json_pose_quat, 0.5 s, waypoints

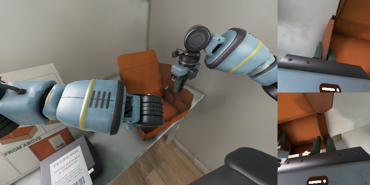R 498 -315 122, 0 0 -100, 18 -98 0, 20. L 471 -85 19, 50 9 -86, 19 -98 1, 13. Base. Head -19 40. Camera 235 -27 390, 72 -25 -65, -33 -94 0
{"right": {"position": [0.498, -0.315, 0.122], "rotation": [0.000, 0.996, 0.089, -0.001], "gripper": 0.020}, "left": {"position": [0.471, -0.085, 0.019], "rotation": [0.018, -0.961, -0.096, -0.261], "gripper": 0.013}, "base": [0.000, 0.000, 0.000], "head": [-0.334, 0.706]}

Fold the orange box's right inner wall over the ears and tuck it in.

{"right": {"position": [0.525, -0.392, 0.143], "rotation": [-0.049, 0.992, 0.081, 0.081], "gripper": 0.045}, "left": {"position": [0.475, -0.084, 0.004], "rotation": [0.027, -0.955, -0.097, -0.278]}}
